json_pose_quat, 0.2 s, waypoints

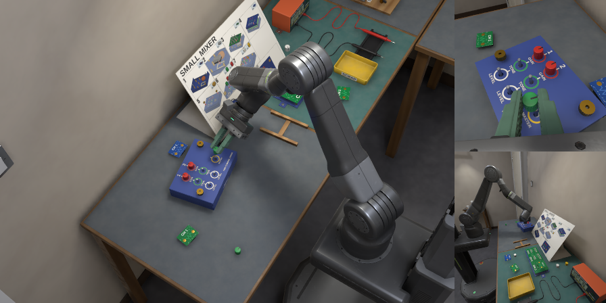R 574 5 116, 19 78 -59, 97 -23 1, 17. Base. Camera -75 752 1652, 34 -41 -85, -83 -56 -6
{"arm": {"position": [0.574, 0.005, 0.116], "rotation": [0.276, -0.700, -0.554, -0.356], "gripper": 0.017}, "base": [0.000, 0.000, 0.000]}

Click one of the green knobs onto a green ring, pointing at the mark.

{"arm": {"position": [0.586, 0.023, 0.115], "rotation": [0.296, -0.656, -0.614, -0.323], "gripper": 0.000}}
